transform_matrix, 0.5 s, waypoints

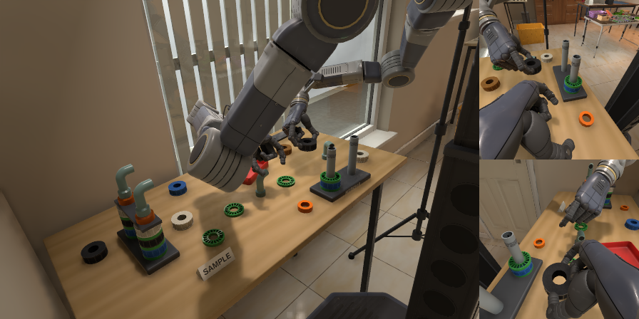R 348 -78 105, -60 3 -80, 5 100 0, 31, tips 15 16 112, 15 79 114, 6 45 63, -10 43 56, -22 42 51. L 320 112 113, -60 0 -80, 0 100 0, 43, tips 15 -7 119, 15 -87 120, 6 -44 74, -10 -40 66, -22 -39 60. Base. Camera -208 634 534, 70 -54 -46, -65 -76 -9
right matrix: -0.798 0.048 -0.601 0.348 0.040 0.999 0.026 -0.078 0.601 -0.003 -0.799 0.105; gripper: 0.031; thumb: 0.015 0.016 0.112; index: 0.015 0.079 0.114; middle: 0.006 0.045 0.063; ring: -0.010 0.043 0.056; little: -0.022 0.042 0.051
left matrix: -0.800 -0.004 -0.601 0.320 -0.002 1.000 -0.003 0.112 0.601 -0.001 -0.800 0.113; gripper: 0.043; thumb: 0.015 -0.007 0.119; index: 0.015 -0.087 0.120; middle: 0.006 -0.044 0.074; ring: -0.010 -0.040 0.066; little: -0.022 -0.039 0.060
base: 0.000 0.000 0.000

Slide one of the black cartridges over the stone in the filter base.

right matrix: -0.791 -0.120 -0.600 0.263 -0.098 0.993 -0.070 -0.044 0.605 0.003 -0.797 0.171; gripper: 0.016; thumb: 0.016 0.025 0.111; index: 0.016 0.069 0.112; middle: 0.006 0.044 0.063; ring: -0.011 0.042 0.056; little: -0.021 0.042 0.051
left matrix: -0.798 -0.001 -0.602 0.362 -0.002 1.000 0.001 0.207 0.602 0.002 -0.798 0.100; little: -0.021 -0.039 0.059
